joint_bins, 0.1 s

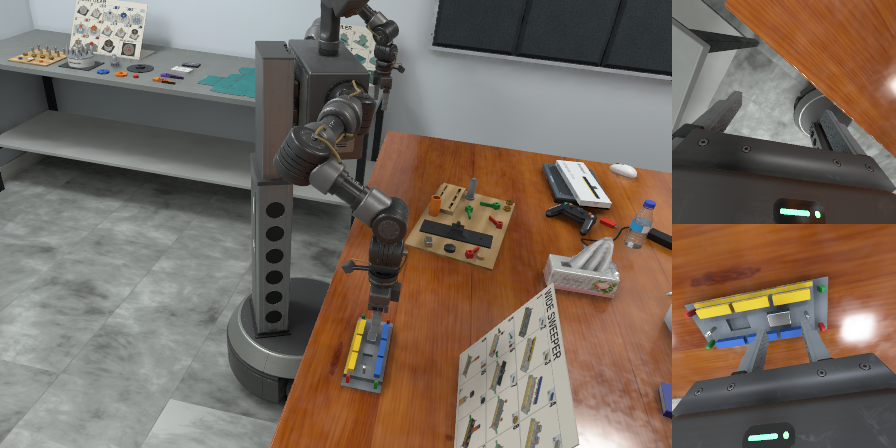R joints 79 127 -108 105 -63 0 89, 43 -689 71, 0 0 -100, 38 92 0, 46. L joints -33 128 9 120 -50 13 139, 401 477 192, 0 0 -100, 0 -100 0, 110. Torso joints 699. Base. Camera -354 -1650 975, 23 82 -53, 97 -23 7

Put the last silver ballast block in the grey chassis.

128 125 130 133 126 125 123 107 127 128 128 128 128 127 128 255 129 128 128 128
